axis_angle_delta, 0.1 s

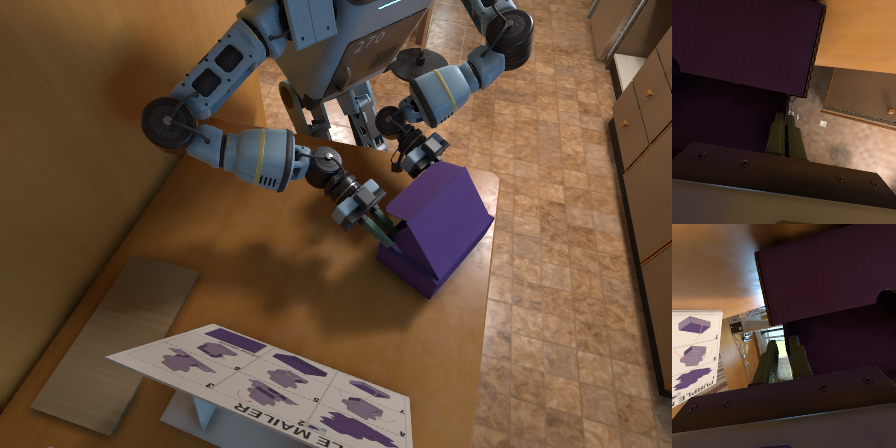R 493 -322 870, 94 12 -31, -13 99 -3, 17. L 481 -106 873, 96 11 -27, -11 99 1, 2. Base. Camera 752 -691 1544, -44 37 -82, 64 77 1

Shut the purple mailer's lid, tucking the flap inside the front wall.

right position: -1.1 -1.2 1.7; rotation: -0.52 0.46 0.72 7.5
left position: 0.0 0.1 -0.3; rotation: 0.13 0.97 0.19 1.3; gripper: 0.0
base: 0.0 0.0 0.0
